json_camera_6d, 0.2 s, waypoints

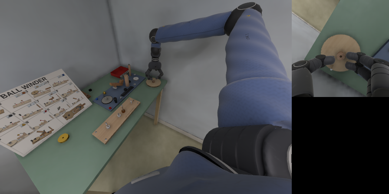R 76 -172 918, 0 72 70, -100 2 -2, 27, tips 0 -26 159, 15 24 160, -15 24 160. Base. Camera 576, 0 -71 -70
{"arm": {"position": [0.076, -0.172, 0.918], "rotation": [0.035, 0.697, -0.716, -0.999, 0.025, -0.024], "gripper": 0.027, "thumb": [0.000, -0.026, 0.159], "index": [0.015, 0.024, 0.160], "middle": [-0.015, 0.024, 0.160]}, "base": [0.000, 0.000, 0.000]}

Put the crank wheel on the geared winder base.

{"arm": {"position": [0.077, -0.162, 0.930], "rotation": [0.035, 0.697, -0.717, -0.999, 0.025, -0.024], "gripper": 0.028, "thumb": [0.000, -0.026, 0.159], "index": [0.015, 0.025, 0.160], "middle": [-0.015, 0.024, 0.160]}, "base": [0.000, 0.000, 0.000]}
